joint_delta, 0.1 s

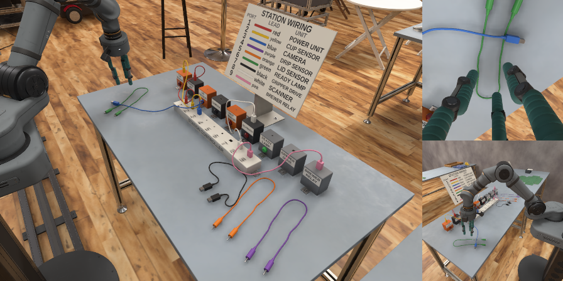R joints -47 14 35 94 -8 50 -68, 531 367 114, 9 13 -99, -99 11 -8, 45. Torso joints 753. Base. Camera 180 -791 694, 45 65 -62, 82 -57 0

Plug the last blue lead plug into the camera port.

R504468546425492624507500 B500500500
